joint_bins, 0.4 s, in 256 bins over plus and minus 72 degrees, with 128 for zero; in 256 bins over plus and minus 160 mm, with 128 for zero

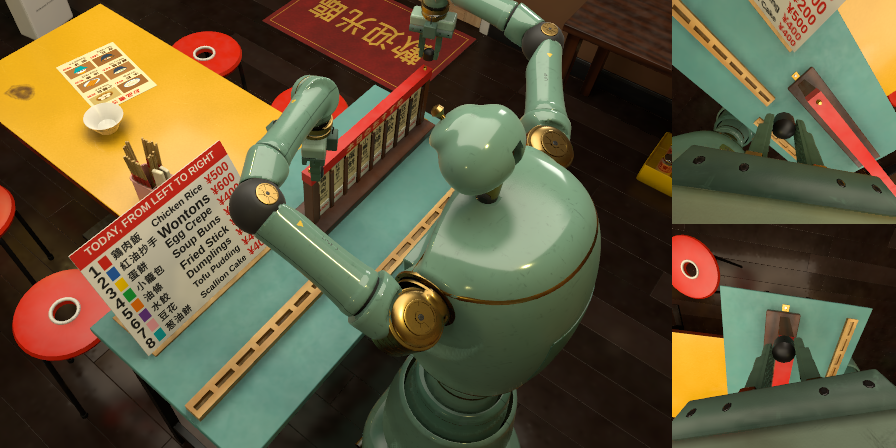R joints 119 66 -103 72 -126 122 -146, 509 -515 1054, -1 -1 -100, -94 -35 1, 29. L joints 127 13 -101 92 149 -103 -40, 457 16 1095, 0 0 -100, 55 -83 0, 29. Torso joints 297. Base. Camera -135 704 2119, 37 -47 -80, -78 -62 1

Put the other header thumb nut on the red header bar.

128 128 128 128 128 128 128 43 126 114 121 111 127 134 147 0 128 128 128 128
